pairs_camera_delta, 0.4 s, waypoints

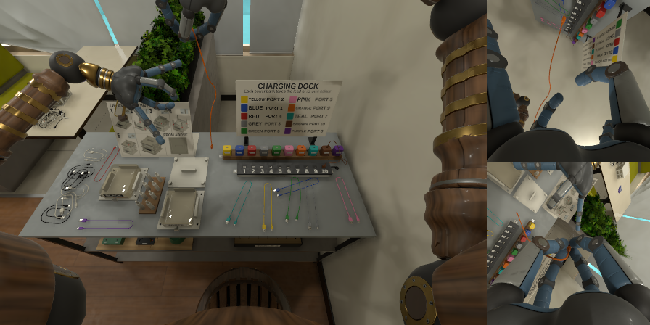R -143 -324 471, -42 15 89, 10 -97 21, 10, tips 0 -14 179, 16 0 179, 0 15 179, -15 0 179. L -232 -205 653, 88 20 42, -46 16 88, 40, tips 0 30 163, 146 0 158, 0 -30 163, -146 0 158. Base. Head 0 54. Camera 883, 0 -58 -81

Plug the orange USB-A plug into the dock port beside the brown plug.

R: position x=+19 y=-14 z=+9 rotation rx=+4.2 ry=+17.7 rz=+20.5 grip=-10 thumb thumb_x=+0 thumb_y=+5 thumb_z=-3 index index_x=-6 index_y=-2 index_z=-3 middle middle_x=-1 middle_y=-7 middle_z=-4 ring ring_x=+9 ring_y=+2 ring_z=-5 | L: position x=+6 y=+44 z=+60 rotation rx=-23.5 ry=+1.4 rz=-17.6 grip=+1 index index_x=+0 index_y=+0 index_z=+0 middle middle_x=+0 middle_y=+0 middle_z=+0 ring ring_x=+1 ring_y=+0 ring_z=+1 | base forward=+0 left=+0 turn_left=+0.0 | head pan=+0.0 tilt=+0.1
